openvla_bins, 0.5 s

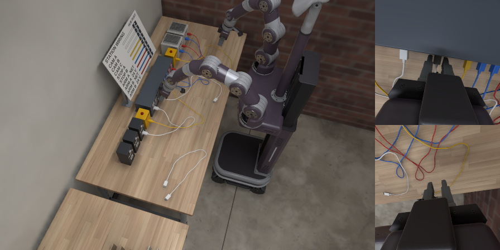R 209 -520 1931, -21 46 86, 29 -81 51, 22. L -154 -169 1857, -35 39 85, 30 -81 50, 26. Base. Camera 1551, 0 -53 -85

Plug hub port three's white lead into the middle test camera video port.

128 128 128 128 128 128 59 137 123 116 127 127 123 70 128 128 128
